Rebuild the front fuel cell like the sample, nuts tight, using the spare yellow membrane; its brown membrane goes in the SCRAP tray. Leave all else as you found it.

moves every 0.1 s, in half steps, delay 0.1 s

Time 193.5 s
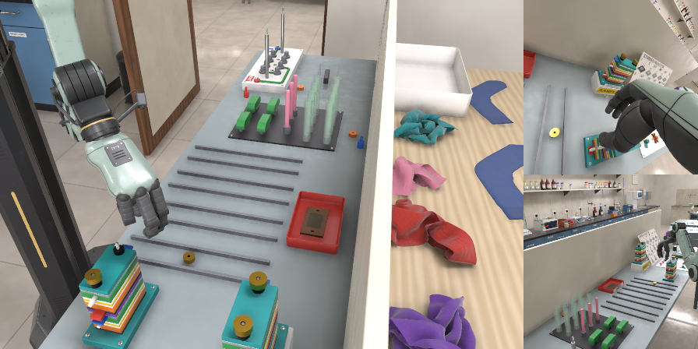C536 R445637402500600500565500424042t519525648i531587650m508586649r487548579e391630484

R524530536500464500500
R524544534502464500500
R520564527502464498500
R516580523500464498500
R515590521500466500500
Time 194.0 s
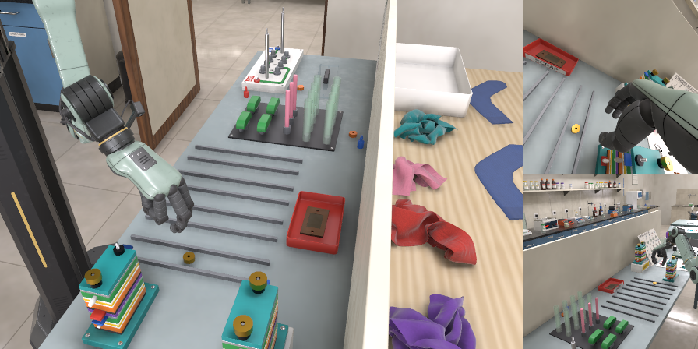C536 R451645411499600500586500448042t519525648i531587650m508586649r487548579e389631489

R513590517500468500500
R509574511500478498500
R504554506500490498500
R500534502500496500500
R500522502500498500500
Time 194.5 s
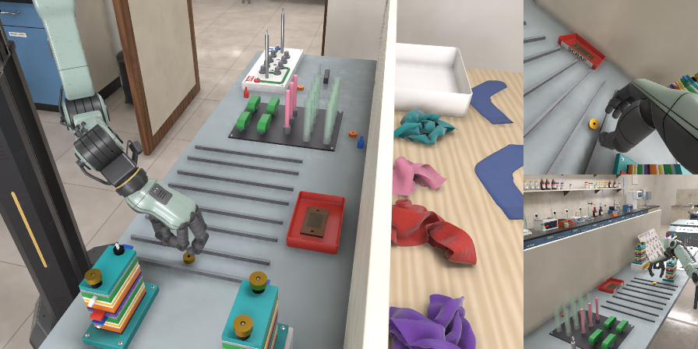C536 R455667415500600500596500473042t519525648i531587650m508586649r487548579e387632493

R502512500
R500508500
R500502500
hold
hold
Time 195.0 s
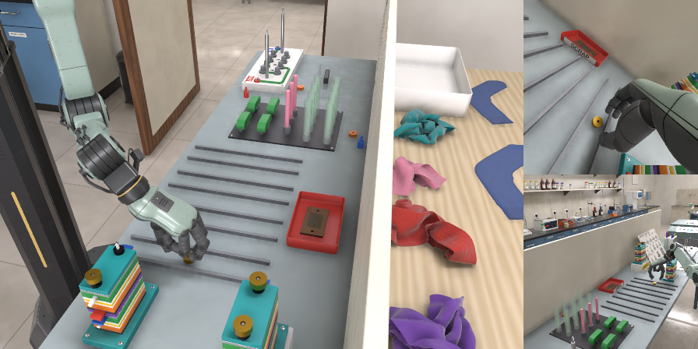C536 R455672416500600500597500475042t519525648i531587650m508586649r487548579e387632494

hold
R507514511
R515528519
R511534517
R505532508
R504522504
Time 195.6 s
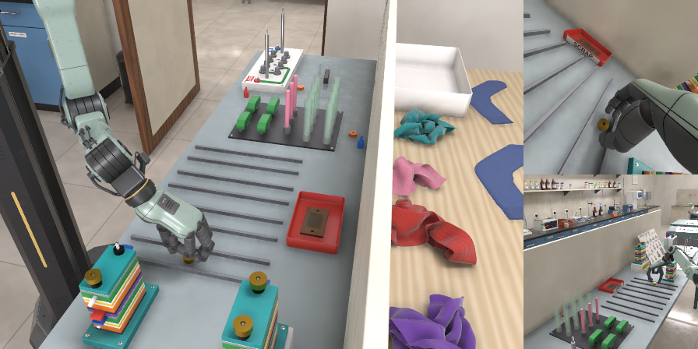C536 R457676418500600500597500475042t519525648i531587650m508586649r487548579e386633496

R502512502
R500504500
hold
R500500500
Rt500503500i500496500m500497500
Rt500505500i500494500m500496500
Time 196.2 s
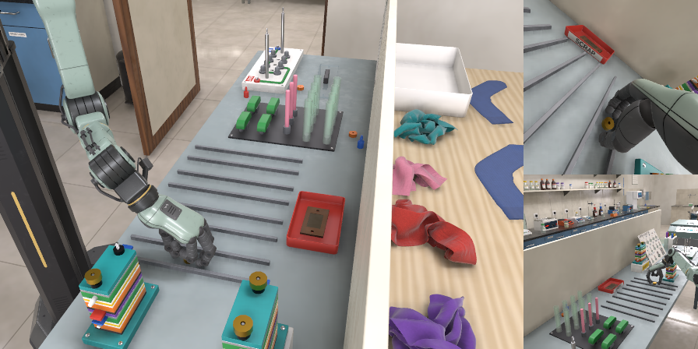C536 R457680419500600500597500475042t519525648i531587650m508586649r487548579e386633497

Rm500496500
Rt500504500i500494500m500496500
Rt500504500i500494500m500496500
Ri500494500m500496500
Rt500504500i500494500m500496500
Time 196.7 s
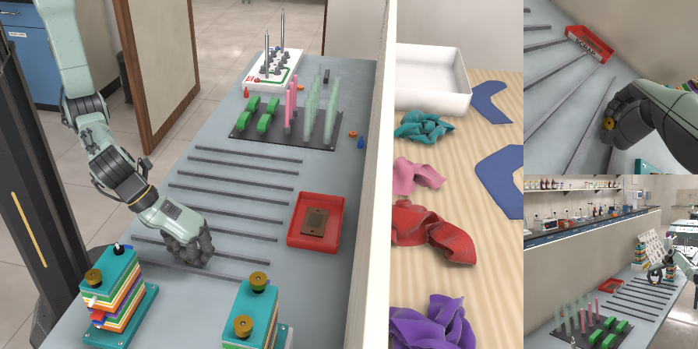C536 R457680419500600500597500475028t519532649i531578650m508580649r487548579e386633497

Rt500504500i500494500m500496500
Rt500504500i500494499m500496500
Rt500499500i500499499m500496500
Rm500496500
Rt501507498i499496499m500499499
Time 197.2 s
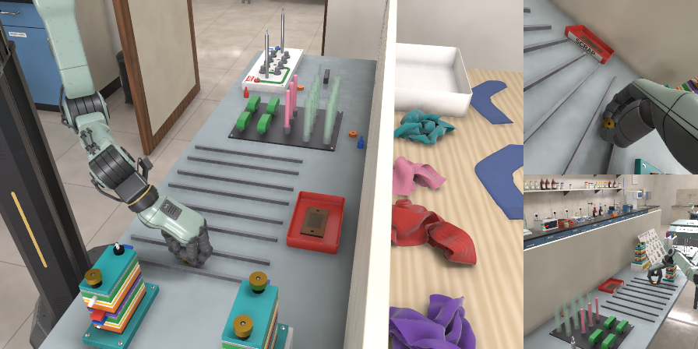C536 R457680419500600500597500475020t519534649i531571650m508574650r487548579e386633497

Rt501513497i499494499m500498499r500500497
Rr500500496
R500498500i499493498m500496498
R500494500r500500496
R500484500
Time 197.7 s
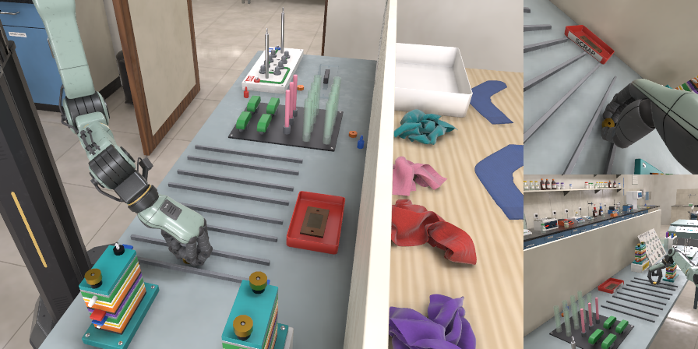C536 R457680419500600500597500475017t519536648i531571650m508574650r487548576e386633497

R500472500r500500497
R500474500r500501497
R500486500
Rt502511498r500501497
Rt502513497i499492498
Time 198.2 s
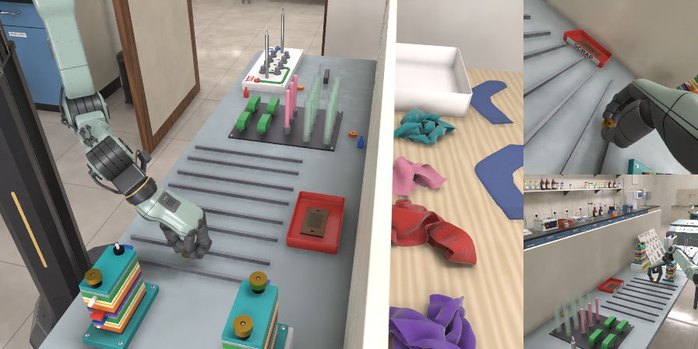C536 R457675419500600500597500475017t519536648i531571650m508574649r487549571e386633496

Rt501511498i499494498r500501498
R500488500500498500500r500502499
R498466500i498493498r500502499
R494442494t502510497
R491422487
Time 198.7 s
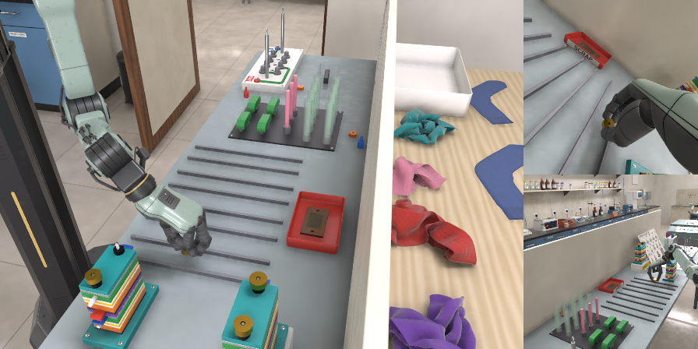C536 R457672419500600500597500475017t519536649i531571650m508574649r487551568e387633496

R485412481500498500500t502512496i499493497
R482410475500496500500t502514496i498492497m500495498
R476412470502496500500t502515496i498491497
R472414466502496500500
R463428457500494500500
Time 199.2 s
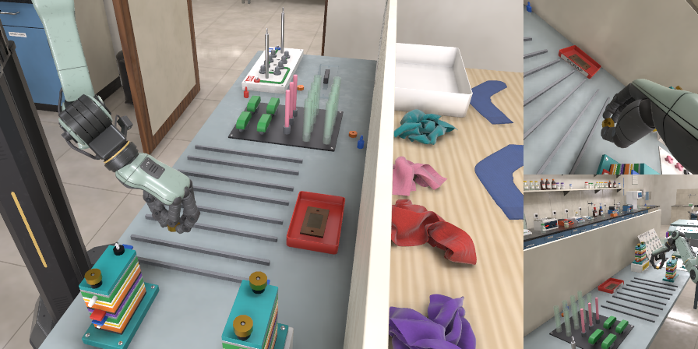C536 R453649413500600500597499477017t519537648i531571650m508574649r487552568e390630485

R450448446500494502500
R440470440502494502500
R436488437
R444498446500496500500
R462504463
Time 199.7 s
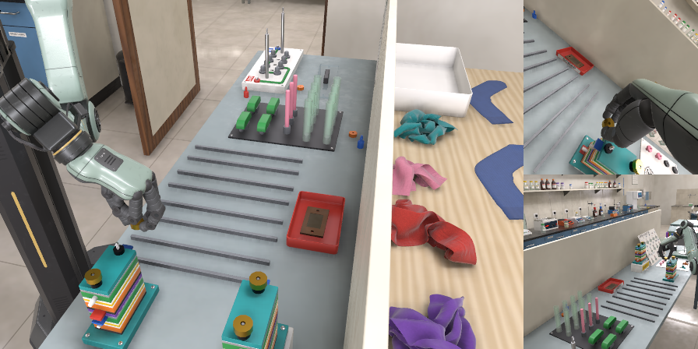C536 R441637400500600500598500482017t519537648i531571650m508574649r487552568e390625469

R477506478500498502500
R487506489t502512497i498492497m500496499
R491502491t502509498i499493497m500497499
R494500494498500500500
R498500498
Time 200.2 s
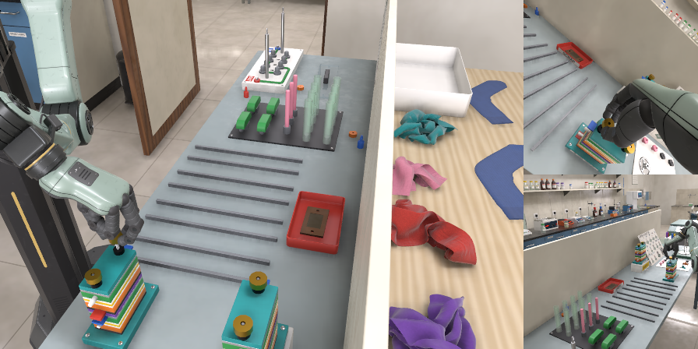C536 R432638393500600501599500484017t519537648i531571650m508574649r487552568e388623465

hold
hold
hold
hold
hold
R502500502
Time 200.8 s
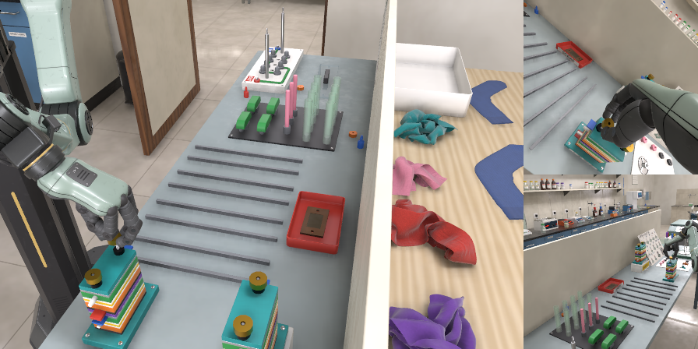C536 R432638392500600500599500484017t519536649i531570650m508574649r487552568e388623465

R502502502
R502506500
R500508500
R500508500
R500508502t502511497i498493498
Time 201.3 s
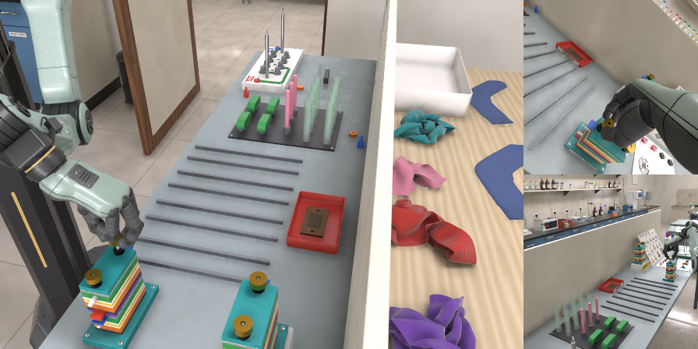C536 R432639392500600500599500484017t519536649i531570650m508574649r487552568e388624466

R500508502t502513497i498492498m499496499
Rt502514496m499495498
Ri498490497
Rt503514496m500495498
hold
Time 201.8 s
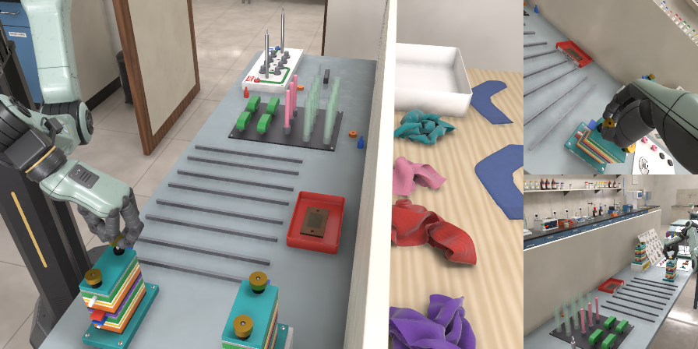C536 R432639392500600499599500484016t519537648i531570650m507574649r487552568e388624466

R500504500
R500502502
hold
hold
R498504502
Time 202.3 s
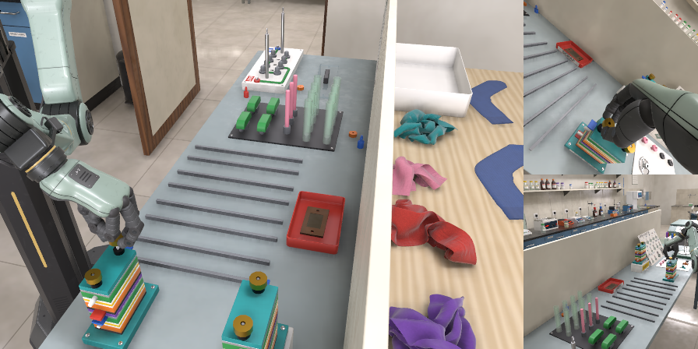C536 R432639392500600500599500484016t519537648i531570650m508574649r487552568e388624466

R496504502
R496502498
hold
R500498496
R502500496
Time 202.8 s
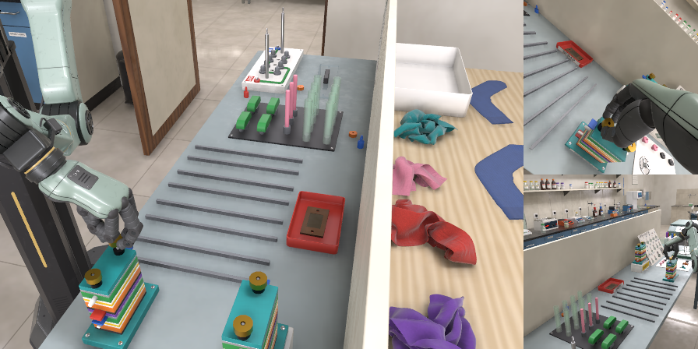C536 R432640392500600500599500484016t520537648i531571650m508574649r487552568e387624466

R504500498
R504498500
R504498502
R504500504t501514496i498490496
R500500504
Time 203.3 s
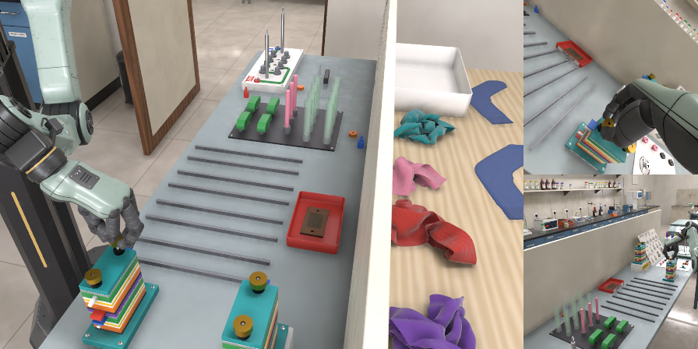C536 R432640392500600500599500484016t520536648i531570650m508573649r487552568e388624466

hold
R496500502
R496500500
R496498498
R498498496
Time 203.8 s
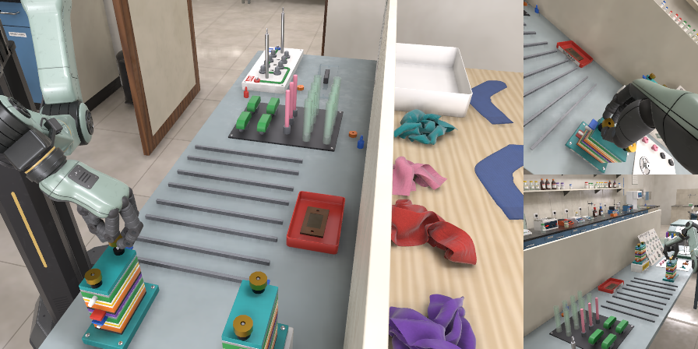C536 R432640392500600500599500484016t519536648i531570650m508573649r487552568e387624466

R500500496
R502500496
R504500498
R504500500
hold
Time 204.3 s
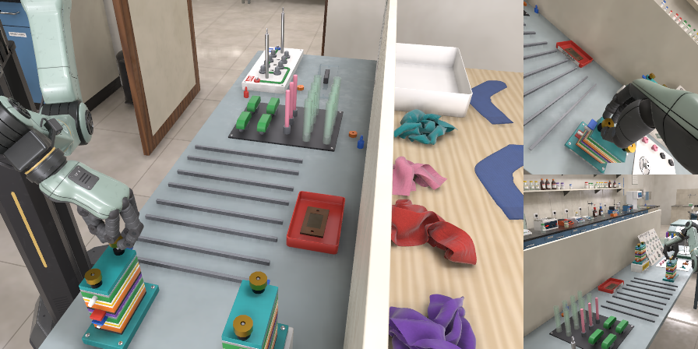C536 R432640392500600500599500484016t519536648i531570650m508573649r487552568e388624466

R500500502
R500502502
R500504500
hold
hold
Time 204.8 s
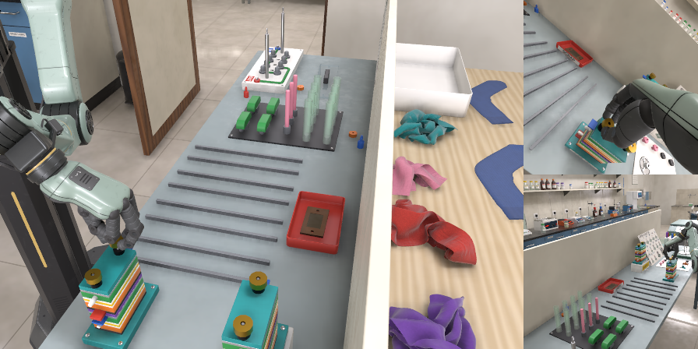C536 R432640392500600500599500484016t519536648i531570650m508573649r487552568e387624466

hold
R500506500
R500510500t501511497i498492497m500497499
R500508500t500504499i499497499m500499499
Rt500499500i500501500m500501500
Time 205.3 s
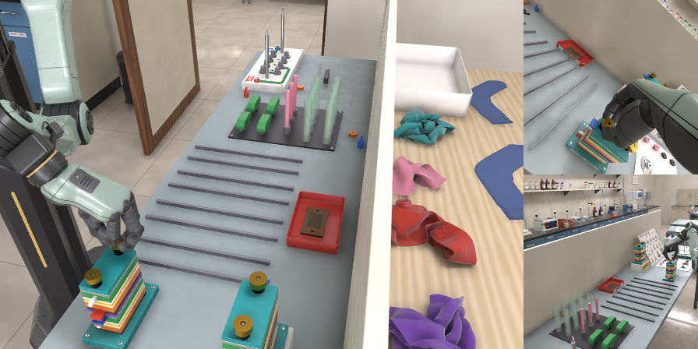C536 R432642392500600500599500484017t519536648i531570650m508573649r487552568e387624467

hold
Ri500501500m500501500
Rt500499500i500501500m500502500
Rt500497500i500503500m500504500
Rt500493500i500509500m500507501r500499503
Rt500493500i499513500m500507501r500499506
Rt500496500i500509500r500499506
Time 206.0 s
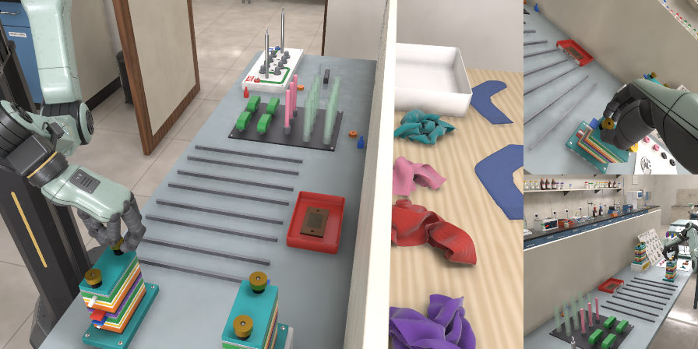C536 R432642392500600500599500484027t519531648i531576650m508579649r487551568e387624467

Rt501500500m501503500r500499506
Rt500501500r500498505
R504500502t500501500r500498505
R521504512r500499503
R539508519
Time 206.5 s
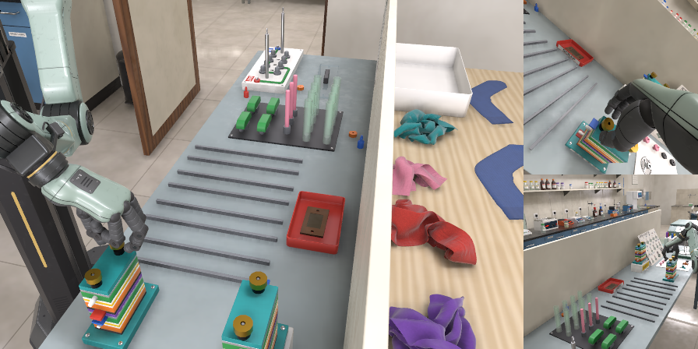C536 R432642392500600500599500484038t519528648i531585650m508584650r487548578e387624467

R545506513
R544502499t501506500
R536502478t499508499
R521500463t497508499
R499500458t493506499
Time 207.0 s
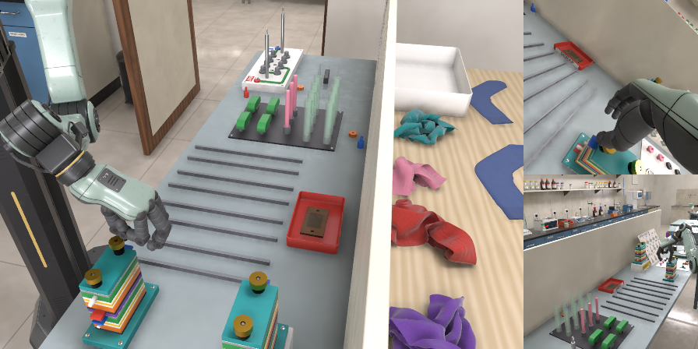C536 R443643394500600500599500484040t525526649i531585650m509584650r487548580e391624467

R477500462t491501500
R459502479t492496500
R456502499t494492501
R464500522t498489502
R478500535t501490502
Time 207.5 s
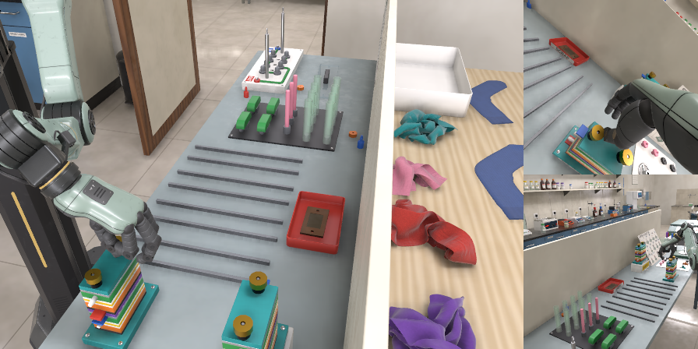C536 R438643387500600500599500484030t515536647i531585650m509584650r487548580e390622463

R501502540t505493501
R522500536t507497501
R535500518t508502500
R540500499t507507500
R535500480t504510499
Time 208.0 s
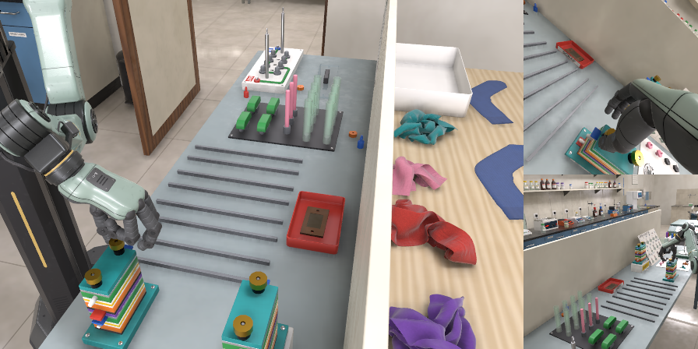C536 R438643395500600500599500484048t518518650i531585650m509584650r487548580e389625469

R522500465t499512499
R499500458t495510498
R479500460t491505499
R461500477t489498500
R454502499t491493501
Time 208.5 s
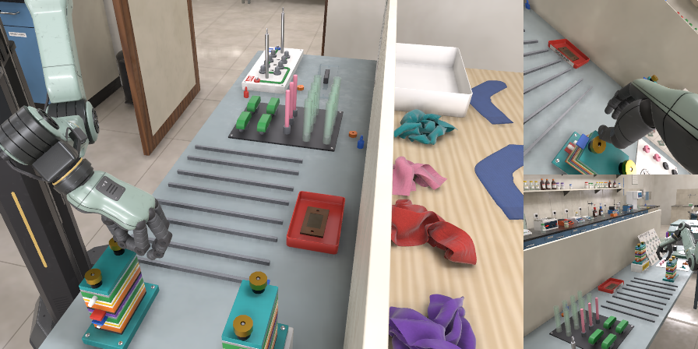C536 R442643388500600500599500484028t525537647i531585650m509584650r487548580e392622463

R462502521t495489502
R478502535t500487502
R499502540t504490502
R522500536t508495502
R537502521t509500501
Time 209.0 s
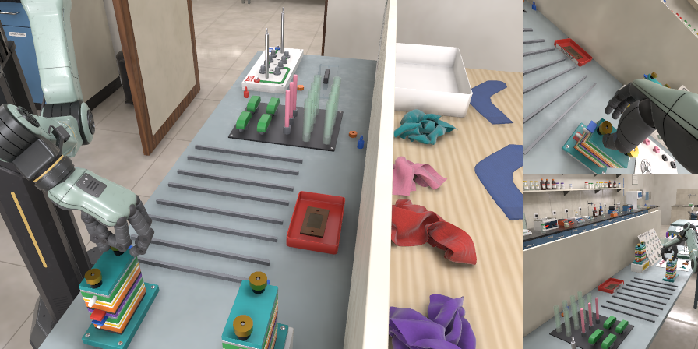C536 R435643392500600499599500484041t511524648i531585650m509584650r487548580e388624467

R542500501t508506500
R535500480t504510499
R520500465t500512499
R499500460t495511499
R479500460t491506499
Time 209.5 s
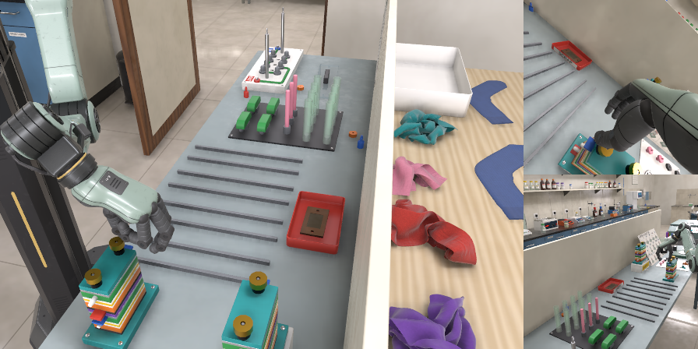C536 R444643392500600500599500484039t529526649i531585650m509584650r487548580e392623466

R462500475t489499500
R454502497t491493501
R462502521t495489502
R474502534t499487502
R476502530t504489502
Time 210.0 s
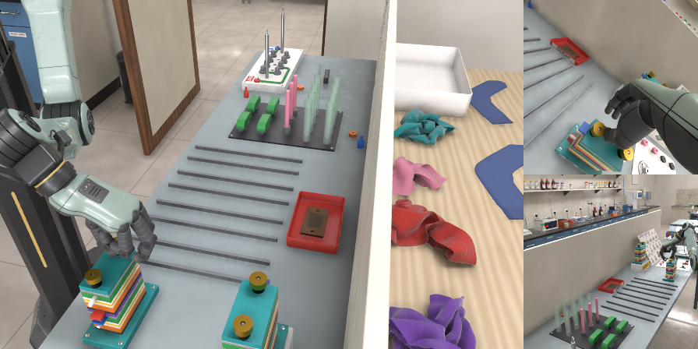C536 R436643388500600499599500484030t513535647i531585650m509584650r487548580e389623464

R479500517t507494501
R488500505t505499500
Rt503502500
Rt502503500
Rt501503500
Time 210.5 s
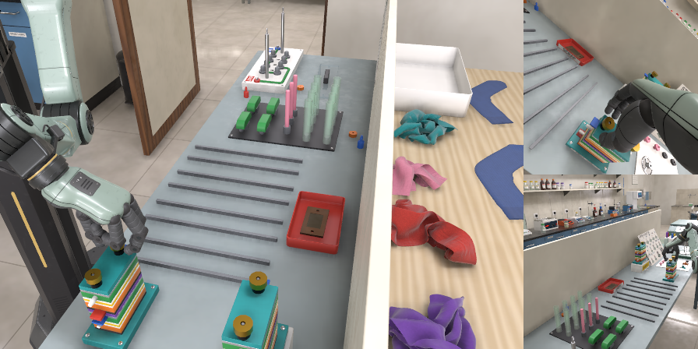C536 R432643392500600500599500484040t519525649i531585650m509584650r487548580e387625467

R502498502
R519500513t500501500
R540500523
R549500515
R550500500
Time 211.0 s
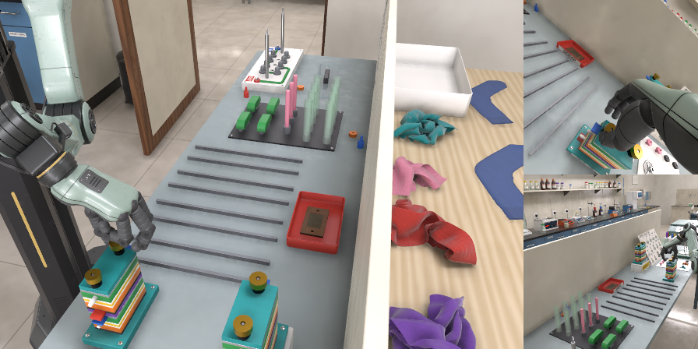C536 R436643395500600500599500484040t520526649i531585650m509584650r487548580e389625469

R540500477t499505499
R523500458t498506499
R497500454t496504499
R473500460t495501500
R457500481t497499500
